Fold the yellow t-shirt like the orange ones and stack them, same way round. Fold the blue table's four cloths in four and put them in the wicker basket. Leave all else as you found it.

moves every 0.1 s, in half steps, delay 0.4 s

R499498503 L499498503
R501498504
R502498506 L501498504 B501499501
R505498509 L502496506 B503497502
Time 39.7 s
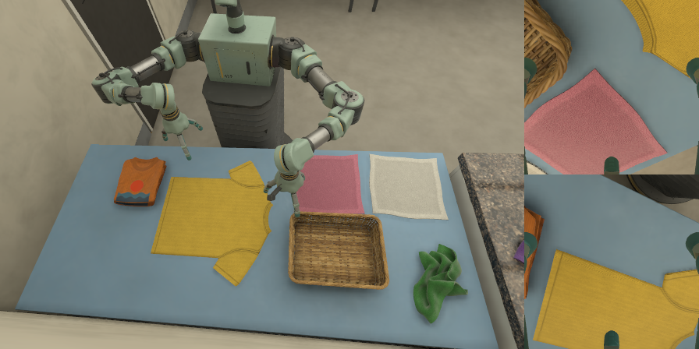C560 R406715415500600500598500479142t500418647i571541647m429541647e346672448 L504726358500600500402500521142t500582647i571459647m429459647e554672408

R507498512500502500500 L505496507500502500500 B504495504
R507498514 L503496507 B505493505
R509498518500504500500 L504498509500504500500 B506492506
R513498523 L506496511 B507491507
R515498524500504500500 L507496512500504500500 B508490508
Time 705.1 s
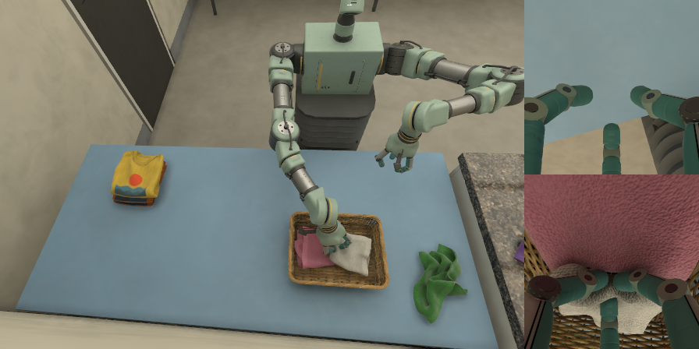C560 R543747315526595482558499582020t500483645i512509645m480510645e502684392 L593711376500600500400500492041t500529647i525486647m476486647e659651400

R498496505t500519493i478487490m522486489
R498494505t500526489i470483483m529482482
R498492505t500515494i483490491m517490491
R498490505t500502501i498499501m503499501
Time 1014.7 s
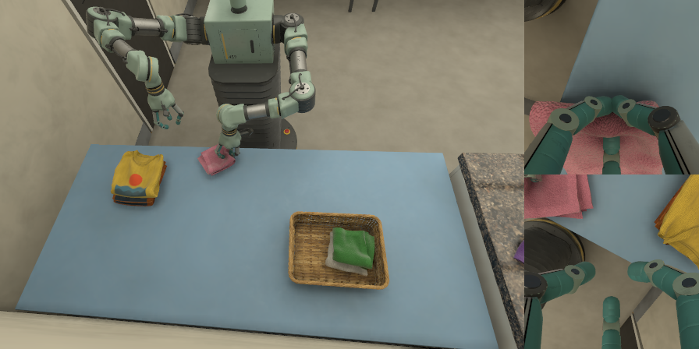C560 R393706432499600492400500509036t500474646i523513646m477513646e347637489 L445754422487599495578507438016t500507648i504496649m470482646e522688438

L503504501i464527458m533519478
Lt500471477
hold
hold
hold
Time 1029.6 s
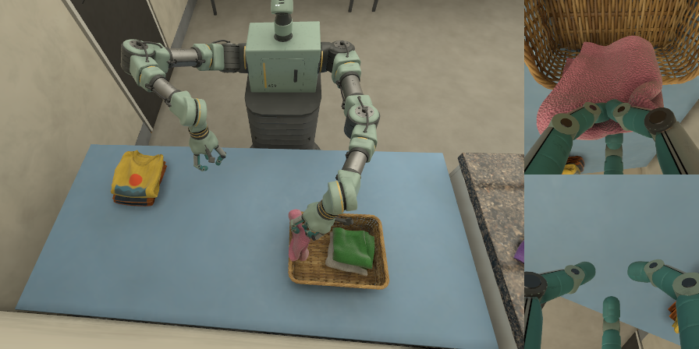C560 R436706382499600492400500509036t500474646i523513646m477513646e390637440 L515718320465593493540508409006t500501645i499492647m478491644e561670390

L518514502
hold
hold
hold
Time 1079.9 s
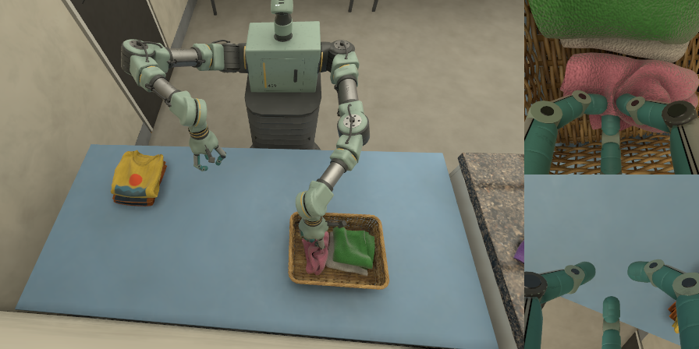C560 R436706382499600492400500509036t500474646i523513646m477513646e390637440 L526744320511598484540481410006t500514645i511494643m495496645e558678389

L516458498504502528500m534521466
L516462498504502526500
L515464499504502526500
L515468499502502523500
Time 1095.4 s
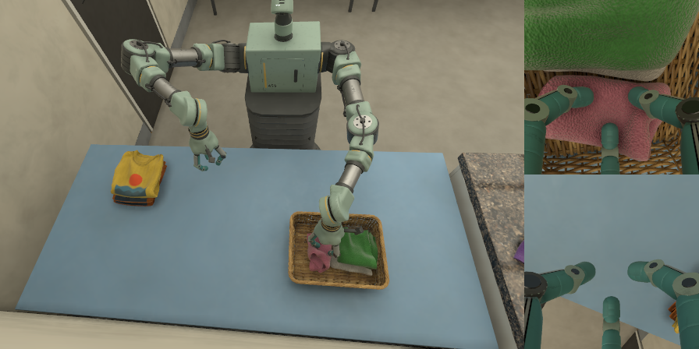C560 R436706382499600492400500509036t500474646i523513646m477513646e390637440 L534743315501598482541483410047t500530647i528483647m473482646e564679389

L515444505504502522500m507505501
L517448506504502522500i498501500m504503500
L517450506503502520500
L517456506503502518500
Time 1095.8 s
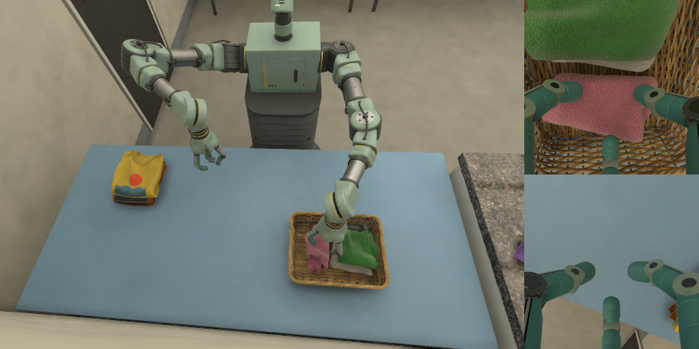C560 R436706383499600492400500509036t500474646i523513646m477513646e390637440 L535735315497599483542486410058t500532647i532481646m465479646e566674390

L515464505501500515500
hold
L505488507500500504500
L502494506
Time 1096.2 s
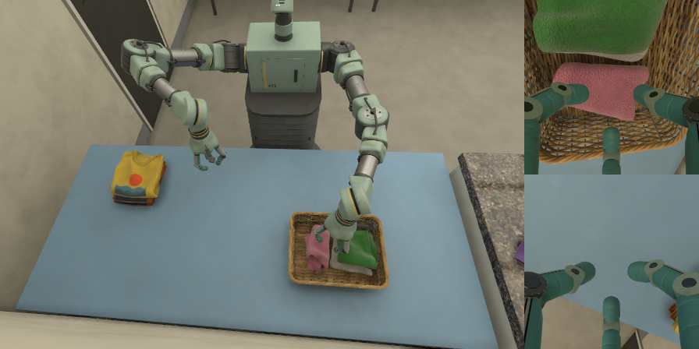C560 R436706382499600492400500509036t500474646i523513646m477513646e390637440 L537727315485598486542494410049t500532647i528484646m472484647e570671390

hold
hold
hold
Lt500496500i517490501m503502500
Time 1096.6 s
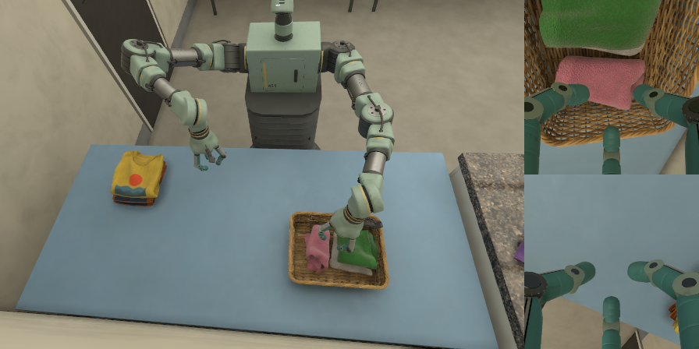C560 R436706382499600492400500509036t500474646i523513646m477513646e390637440 L538722315478597487542497409048t500532647i528484646m472484647e572670391

Li520488502
Li520488501
Li516491500
Li512493500
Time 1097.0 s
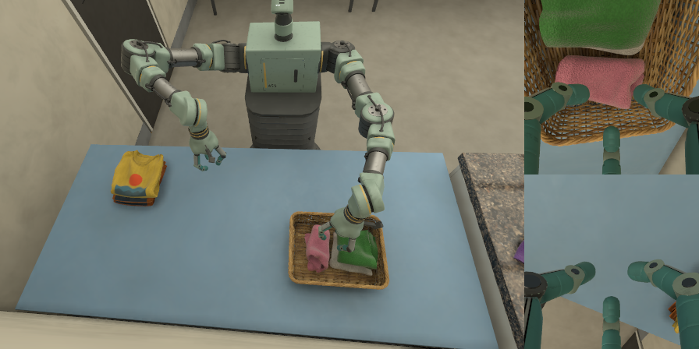C560 R436706382499600492400500509036t500474646i523513646m477513646e390637440 L538722315478597487542497409048t500532647i528484646m472484647e572670391

Li510495500
Li508496500
Li507496500
Li507496499
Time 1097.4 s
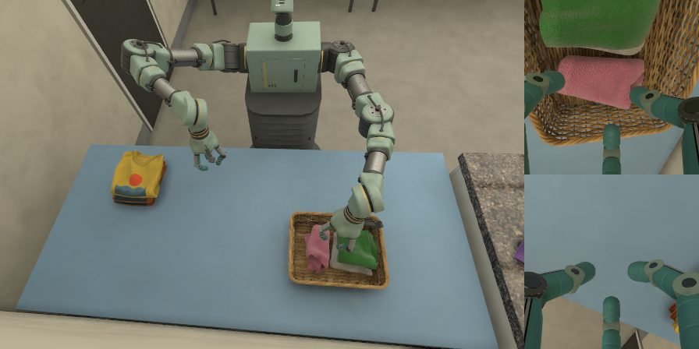C560 R436706382499600492400500509036t500474646i523513646m477513646e390637440 L538722315478597487542497409061t500528647i551470648m475486647e572670391

Li507496499
L502498506i507496499
Li506496499
hold
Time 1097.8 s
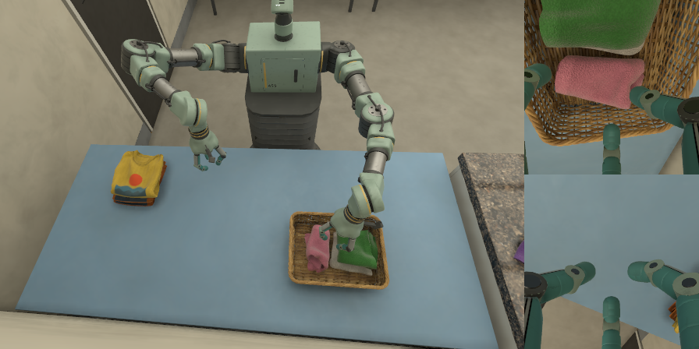C560 R436706382499600492400500509036t500474646i523513646m477513646e390637440 L538722315478597487542497409069t500528647i562465648m475486647e572670391

hold
L498498507499506498500i501500500
L495498508498512494500
L490498508496518491500
L486498509496524489500
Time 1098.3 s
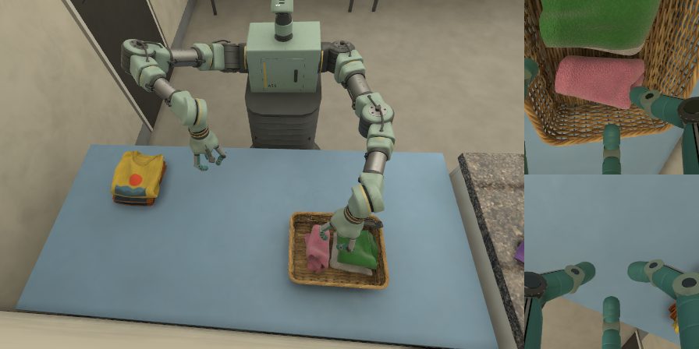C560 R436706382499600492400500509036t500474646i523513646m477513646e390637440 L538722315478597487542497409076t500528647i570459647m475486647e572670391

L485498510497528486500
L483498511497532486500
L481498511496534484500
L480498514496538482500
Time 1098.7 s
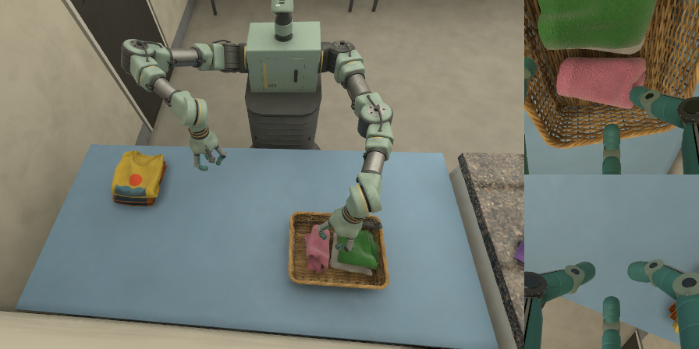C560 R436706382499600492400500509036t500474646i523513646m477513646e390637440 L538722315480597487536495407077t500528647i571459647m475486647e571670391

L480498514495540481500
L480498514495542481500
L477498513493544481500
L477498513493544481500
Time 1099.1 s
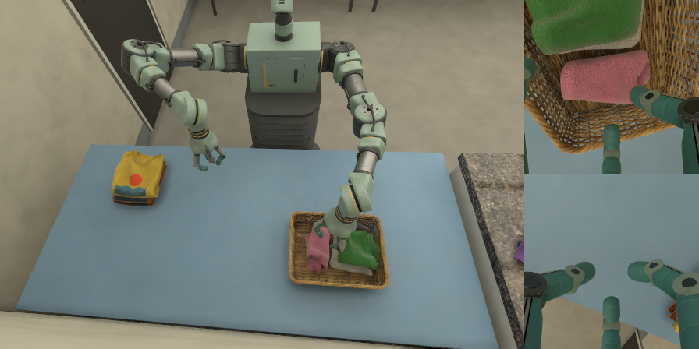C560 R436706382499600492400500509036t500474646i523513646m477513646e390637440 L535722316486598488519491402077t500528647i571459647m475486647e567669390

L477500513492544479500
L477500513494544479500
L477500513494544479500
L477502513495542481500
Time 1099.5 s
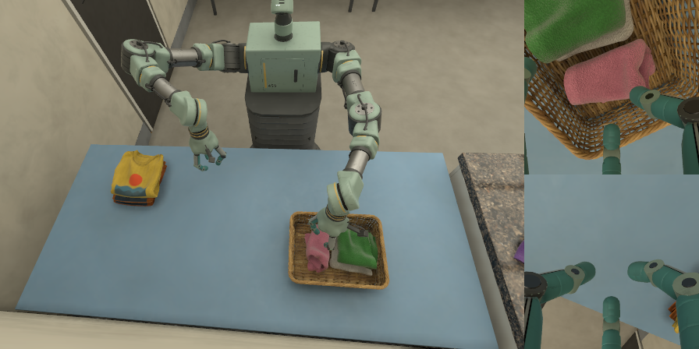C560 R436706382499600492400500509036t500474646i523513646m477513646e390637440 L531723317494599487495487401077t500528647i571459647m475486647e563667390

L479504512497542480500
L479510512499538479500
L481518511500536478500
L481526511502532478500
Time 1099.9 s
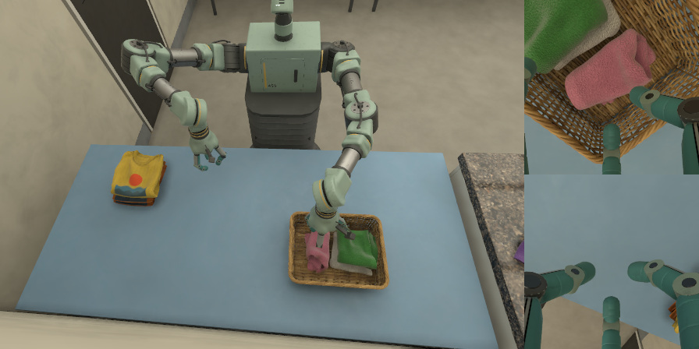C560 R436706382499600492400500509036t500474646i523513646m477513646e390637440 L528723319502599484469486406077t500528647i571459647m475486647e560666391

L483532511503530480500
L486532509501528480500
L488530509501524485500
L492524507501520487500
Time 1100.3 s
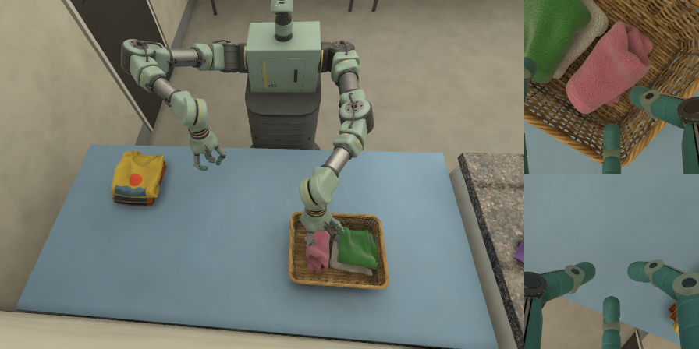C560 R436706382499600492400500509036t500474646i523513646m477513646e390637440 L524725320509598482449490415077t500528647i571459647m475486647e557665391

L494516507
L498506505500506496500
hold
hold
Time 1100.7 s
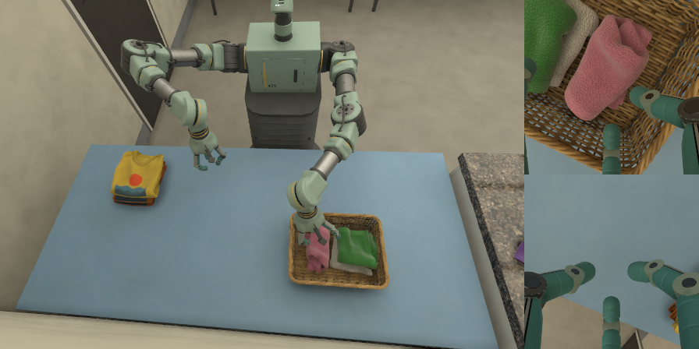C560 R436706382499600492400500509036t500474646i523513646m477513646e390637440 L522730321517597481436497423077t500528647i571459647m475486647e552668391

hold
hold
hold
hold
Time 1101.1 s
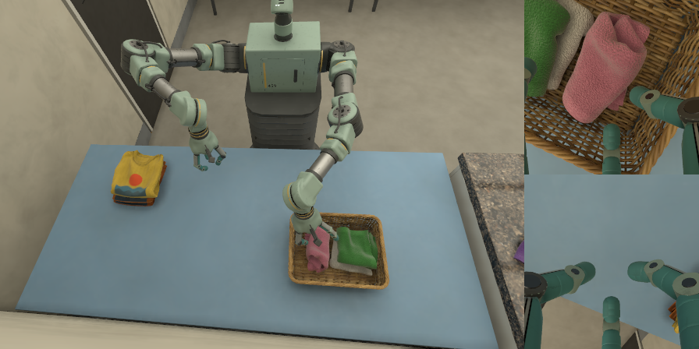C560 R436706382499600492400500509036t500474646i523513646m477513646e390637440 L521732321519596481433499426077t500528647i571459647m475486647e549669391

L505498502
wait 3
L502496506
hold
L502498506
L504502505
L504508505
L504512505
L503514503
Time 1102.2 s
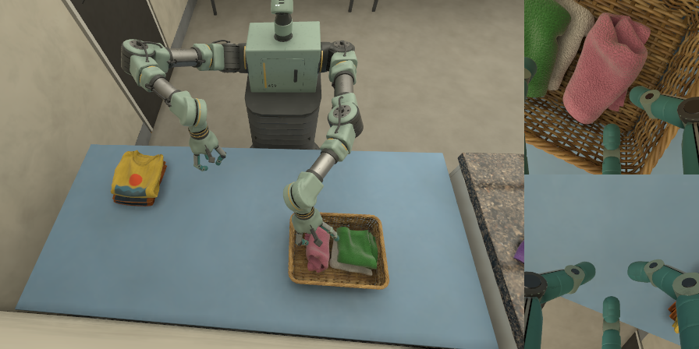C560 R436706382499600492400500509036t500474646i523513646m477513646e390637440 L521732321519596481433499426077t500528647i571459647m475486647e549669391

L501514504
L501512504
L502512506
L504512505
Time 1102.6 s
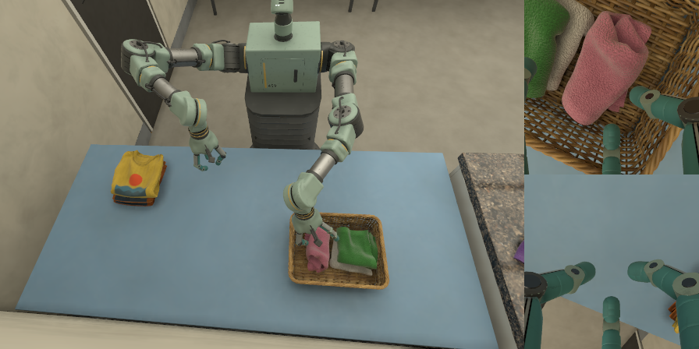C560 R436706382499600492400500509036t500474646i523513646m477513646e390637440 L521733321519596481433499426077t500528647i571459647m475486647e550669391

L504514505
L503514503
L501514504
L501512504
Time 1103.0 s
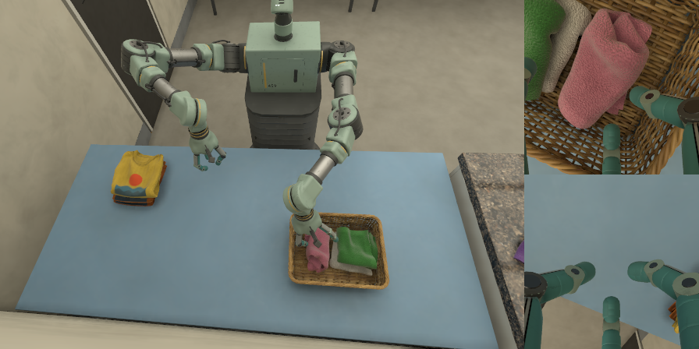C560 R436706382499600492400500509036t500474646i523513646m477513646e390637440 L521736321519596481433499426077t500528647i571459647m475486647e550671390

L502512506
L504512505
L504514505
L504514505
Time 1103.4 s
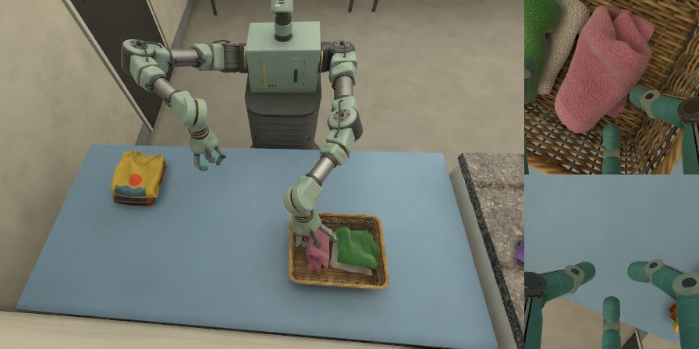C560 R436706382499600492400500509036t500474646i523513646m477513646e390637440 L521738321519596481433499426077t500528647i571459647m475486647e550673390

L501514504
L501512504
L501512504
L502512506
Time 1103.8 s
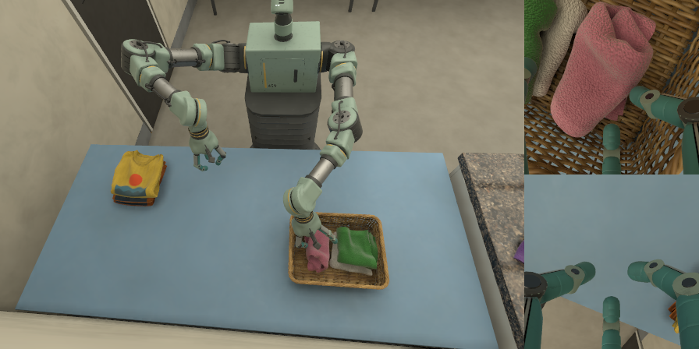C560 R436706382499600492400500509036t500474646i523513646m477513646e390637440 L521741321519596481433499426077t500528647i571459647m475486647e550674390

L502514506
L504512505
L503508503
hold
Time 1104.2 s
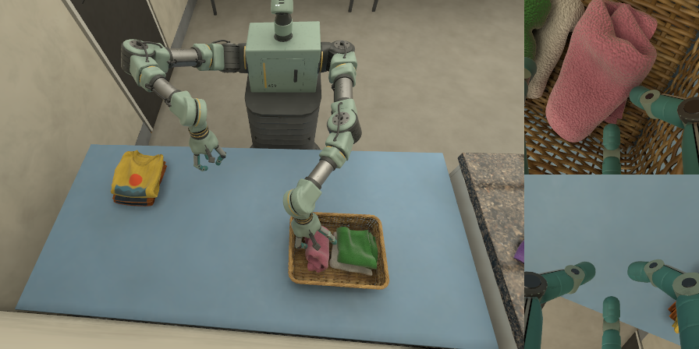C560 R436706382499600492400500509036t500474646i523513646m477513646e390637440 L521743321519596481433499426077t500528647i571459647m475486647e550675390

hold
hold
L500502506
L498506507499502498500
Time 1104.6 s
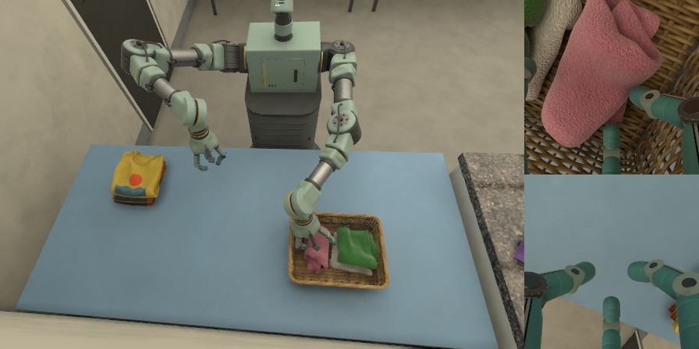C560 R436706382499600492400500509036t500474646i523513646m477513646e390637440 L521745321519596481433499426077t500528647i571459647m475486647e550677390

L498508507
L500508504
L504504505
L510502503
L518500502501500497500
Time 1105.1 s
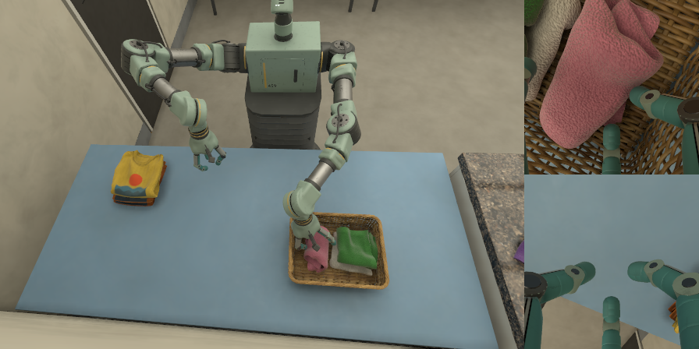C560 R436706382499600492400500509036t500474646i523513646m477513646e390637440 L521746321519596481433499426077t500528647i571459647m475486647e549677390

L523498500
L526496501502498495500
L524496502500496496500
L523492500500496494500
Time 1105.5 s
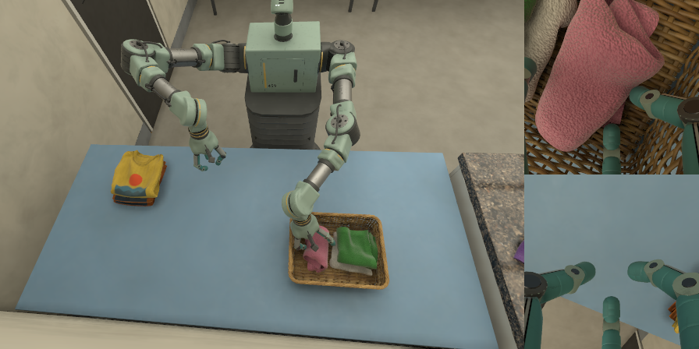C560 R436706382499600492400500509036t500474646i523513646m477513646e390637440 L521747321520596481432499427077t500528647i571459647m475486647e549678390

L520490501498496494500
L520488501497496493500
L518488502498496494500
L516490503498496494500
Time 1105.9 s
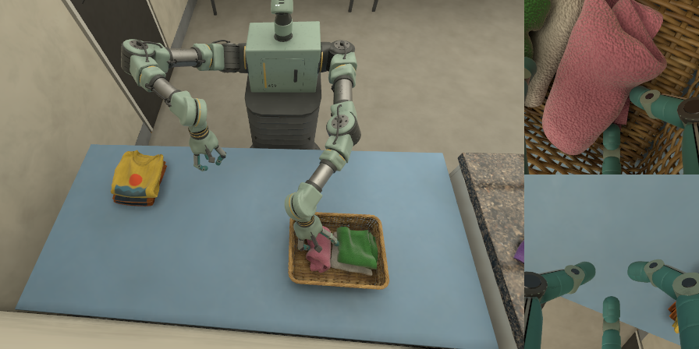C560 R436706382499600492400500509036t500474646i523513646m477513646e390637440 L524747320522596482433501426077t500528647i571459647m475486647e549678390

L513490501
L510492503499498496500
hold
hold
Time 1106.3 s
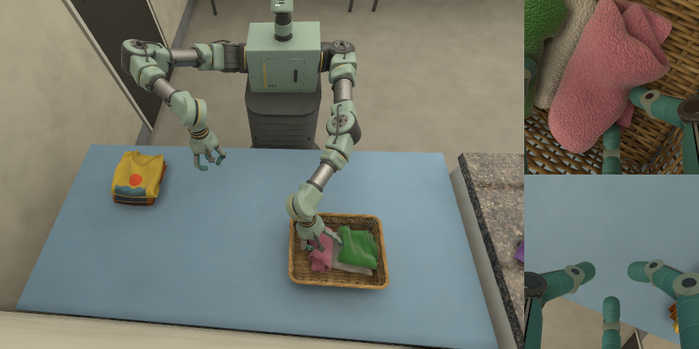C560 R436706382499600492400500509036t500474646i523513646m477513646e390637440 L527746320526595482434503425077t500528647i571459647m475486647e550678390

hold
L506494504502498499500
L511492502
L516490503503496497500
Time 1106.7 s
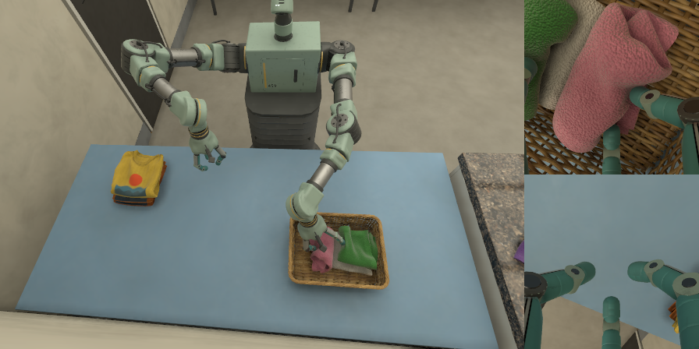C560 R436706382499600492400500509036t500474646i523513646m477513646e390637440 L528745320528594481435504424077t500528647i571459647m475486647e549677390

L520488503502496495500
L522484502502494493500
L522480502500496494500
L522474502497496493500
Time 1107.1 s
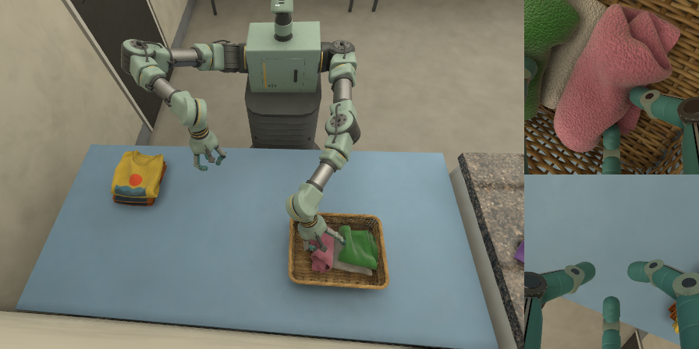C560 R436706382499600492400500509036t500474646i523513646m477513646e390637440 L529745319528594482436505423077t500528647i571459647m475486647e548677390

L522472502497496493500
L522472502499496492500
L522474502499496492500
L520474503499498492500
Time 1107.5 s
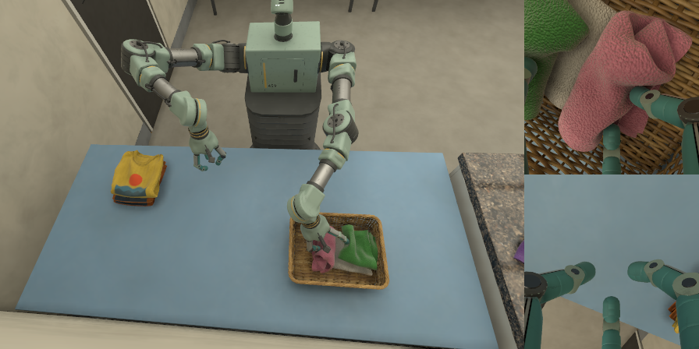C560 R436706382499600492400500509036t500474646i523513646m477513646e390637440 L532743319532593484438508422077t500528647i571459647m475486647e547677390

L520476503497498493500
L518480504497498493500
L516486503498498494500
L512490504
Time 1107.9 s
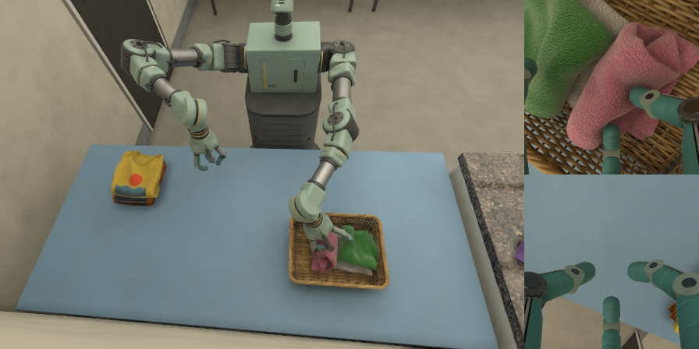C560 R436706383499600492400500509036t500474646i523513646m477513646e390637440 L535739318536592484440509421077t500528647i571459647m475486647e547675390

hold
hold
hold
hold
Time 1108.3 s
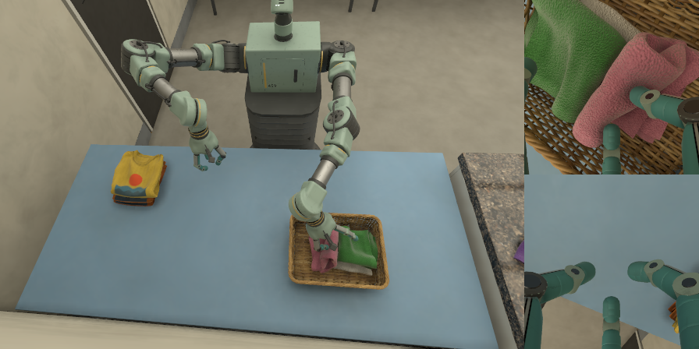C560 R436706382499600492400500509036t500474646i523513646m477513646e390637440 L538736318540590483441511420077t500528647i571459647m475486647e547673391

hold
hold
L503498507
hold
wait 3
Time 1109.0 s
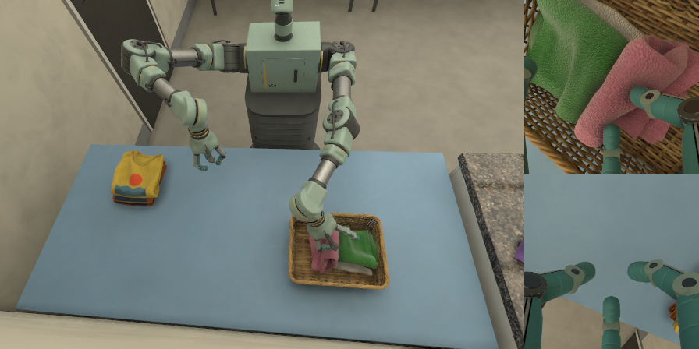C560 R436706382499600492400500509036t500474646i523513646m477513646e390637440 L538735318541590483442511420077t500528647i571459647m475486647e547673391

hold
L504498505
hold
L510494505498498501500
L514490503498496501500
L522486502496494501500
L527484503496494501500
L533486503
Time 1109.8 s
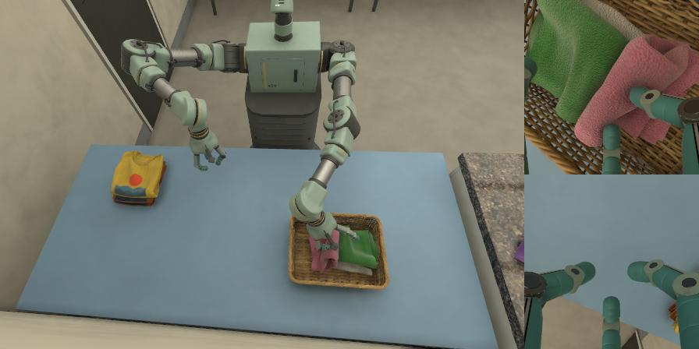C560 R436706382499600492400500509036t500474646i523513646m477513646e390637440 L538736318541590483442511420077t500528647i571459647m475486647e547673391

L536486504
L539490502
L541492502
L543496501
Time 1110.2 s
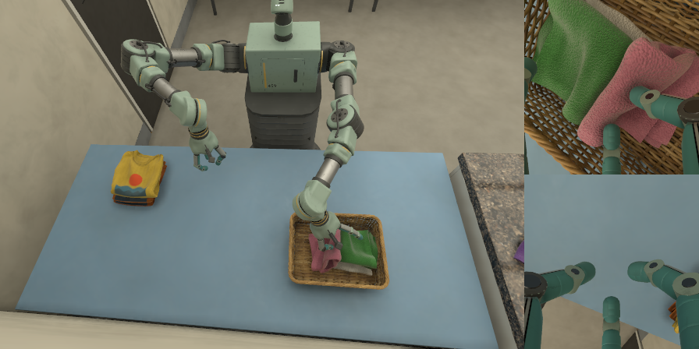C560 R436706382499600492400500509036t500474646i523513646m477513646e390637440 L541734318541590483444510418077t500528647i571459647m475486647e550672390

L543500501
L541504502
L539506502
L537508501
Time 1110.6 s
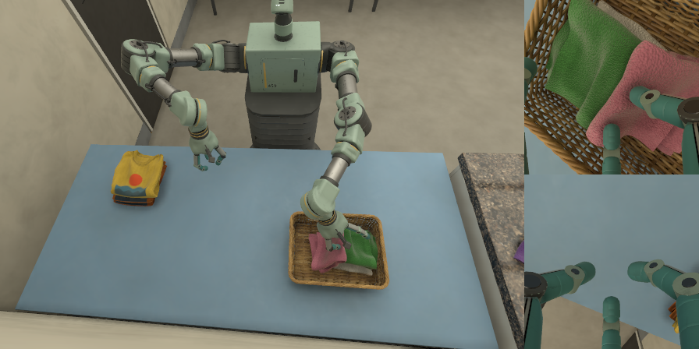C560 R436706382499600492400500509036t500474646i523513646m477513646e390637440 L547733317541590483444509417077t500528647i571459647m475486647e555670390

L532510501
L526510501
L522510502
hold
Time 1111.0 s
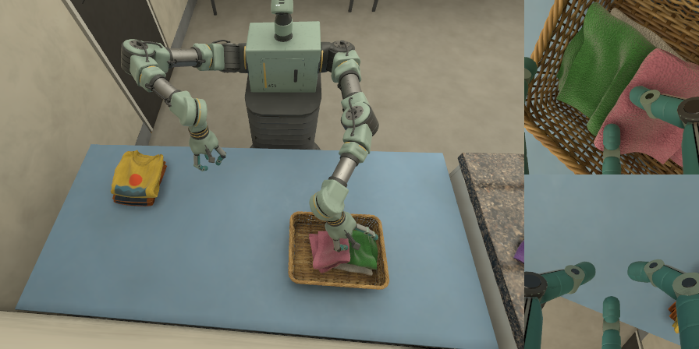C560 R436706382499600492400500509036t500474646i523513646m477513646e390637440 L553733317541590483444509417077t500528647i571459647m475486647e560669390

hold
hold
hold
hold
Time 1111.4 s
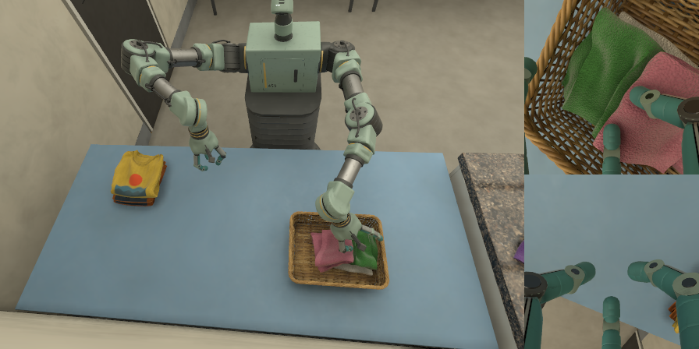C560 R436706382499600492400500509036t500474646i523513646m477513646e390637440 L557735316541590483444509417077t500528647i571459647m475486647e563670390

hold
hold
L501498502
hold
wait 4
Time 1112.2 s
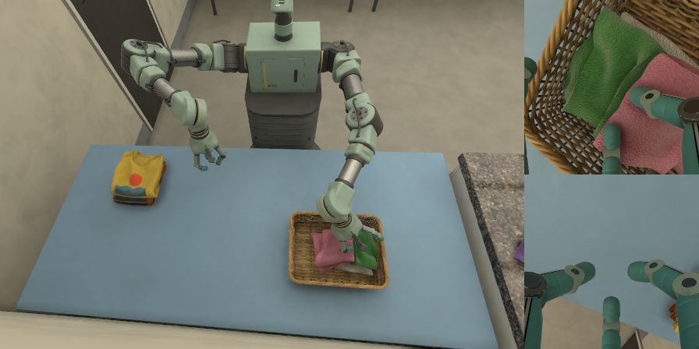C560 R436706382499600492400500509036t500474646i523513646m477513646e390637440 L557736316541590483444509417077t500528647i571459647m475486647e564670390

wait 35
L504490505501502497500
L501480504
L500468504502504495500
L497462503502506495500
L489464504504510494500
L476468505506512493500
